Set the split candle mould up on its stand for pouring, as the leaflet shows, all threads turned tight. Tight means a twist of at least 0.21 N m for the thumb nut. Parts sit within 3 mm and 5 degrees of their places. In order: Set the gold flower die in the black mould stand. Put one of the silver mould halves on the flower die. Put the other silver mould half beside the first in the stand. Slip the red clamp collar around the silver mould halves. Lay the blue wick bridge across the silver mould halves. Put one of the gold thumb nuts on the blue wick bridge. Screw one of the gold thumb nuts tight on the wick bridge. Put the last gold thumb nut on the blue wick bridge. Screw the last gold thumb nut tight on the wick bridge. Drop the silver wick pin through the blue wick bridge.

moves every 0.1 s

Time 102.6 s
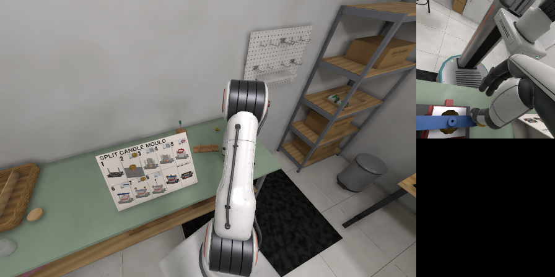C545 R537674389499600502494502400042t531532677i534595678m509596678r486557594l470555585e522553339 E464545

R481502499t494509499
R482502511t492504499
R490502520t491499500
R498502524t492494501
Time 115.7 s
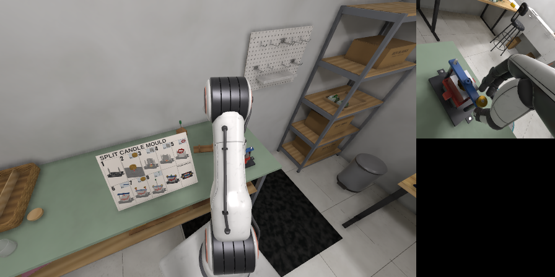C545 R536674400499600501577502436038t522536676i534595678m509595678r486558587l469556580e511550336 E464545

Ri500497500m500498500r500499507l501499506
Rt500506500i500495500m500496500
Ri500495500m500496500
Rt500505500i500495500m500496500
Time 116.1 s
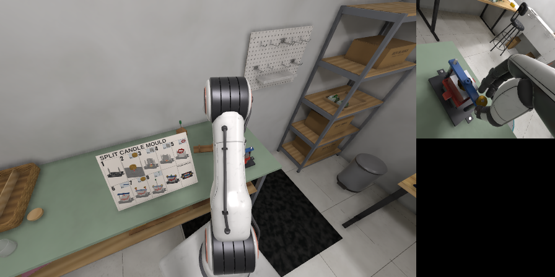C545 R536674400499600501577502436029t521540677i534590678m509591678r486557594l470555585e511550336 E464545

Rt500499500i500495500m500496500
Rt500499500i500495500m500496500
Ri500495500m500496500
Ri500495500m500496500
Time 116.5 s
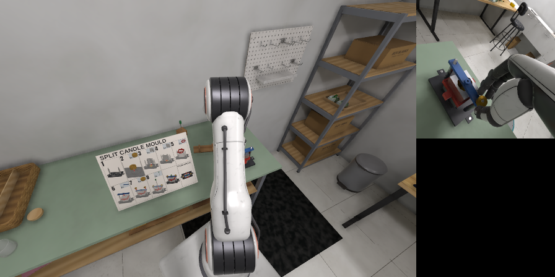C545 R536674400499600501577502436025t521539677i534584678m509586678r486557594l470555585e511550336 E464545

Ri500495500m500496500
Ri500494500m500496500
Ri500500499m500495500
Rm500495500
